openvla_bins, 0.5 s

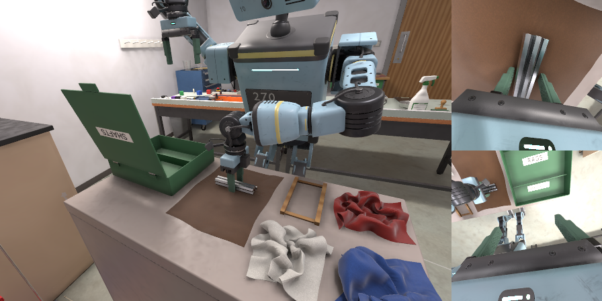R -147 -309 705, 5 90 44, -88 -17 44, 110. L 35 111 694, 5 90 44, 48 -40 78, 50. Base. Camera 420, -5 -90 -44

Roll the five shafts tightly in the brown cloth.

128 128 128 128 128 128 255 131 103 116 128 128 128 117 128 128 128
